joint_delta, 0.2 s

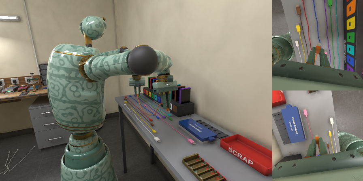R joints 126 70 -117 126 -129 113 -73, 410 -356 130, -1 -21 -98, -100 0 1, 11. L joints 114 13 -109 112 -117 98 -44, 412 49 87, 6 18 -98, 93 -36 0, 15. Torso joints 249. Base. Camera 35 -956 406, 33 91 -26, 93 -35 -4

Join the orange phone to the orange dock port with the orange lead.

R485497575493617456526489 L521528486539492478426486
